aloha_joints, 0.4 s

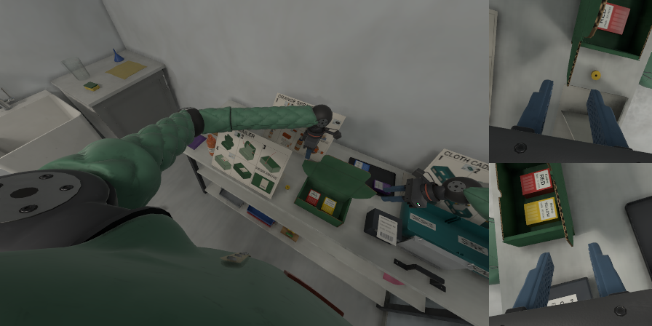R joints 61 72 -90 104 108 -45 -65, 670 -400 207, 10 57 -82, 98 -17 0, 40. L joints 59 24 -76 97 66 -88 -31, 731 -50 247, -2 -11 -99, -99 17 0, 39. Torso joints 944. Base. Camera 133 23 893, 53 24 -81, 40 -92 -1
[1.036, 0.421, -1.321, 1.699, 1.145, -1.538, -0.543, 0.35, 1.066, 1.257, -1.563, 1.812, 1.889, -0.781, -1.139, 0.36, 0.944, 0.000, 0.000, 0.000]

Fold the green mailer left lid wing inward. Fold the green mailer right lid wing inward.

[1.004, 0.405, -1.355, 1.652, 1.109, -1.482, -0.559, 0.31, 1.053, 1.197, -1.605, 1.777, 1.873, -0.726, -1.133, 0.31, 0.946, 0.000, 0.000, 0.000]
